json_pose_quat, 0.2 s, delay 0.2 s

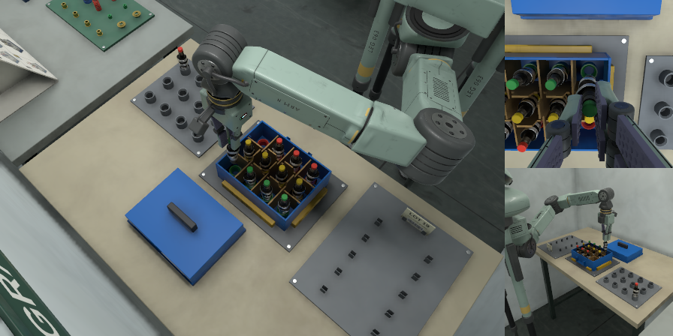R 632 -232 166, 0 0 -100, -13 -99 0, 11. Base. Camera 973 79 890, -38 -29 -88, -57 82 -2
{"arm": {"position": [0.632, -0.232, 0.166], "rotation": [0.001, -0.998, 0.066, -0.001], "gripper": 0.011}, "base": [0.000, 0.000, 0.000]}

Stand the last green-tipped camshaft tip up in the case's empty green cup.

{"arm": {"position": [0.633, -0.233, 0.111], "rotation": [0.000, -0.998, 0.065, 0.000], "gripper": 0.000}}
